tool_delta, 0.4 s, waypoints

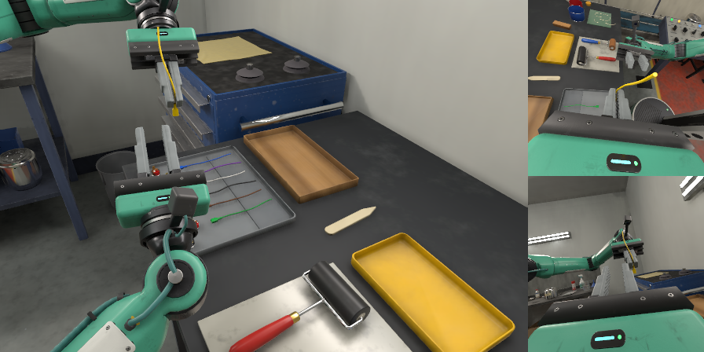R -151 240 438, -27 -48 83, 94 5 33, 24. L -144 227 546, 26 62 -74, -93 -4 -36, 3. Camera 483, 1 57 82, 100 -2 0

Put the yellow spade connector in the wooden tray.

R522500468500500500500 L446429488507466497497
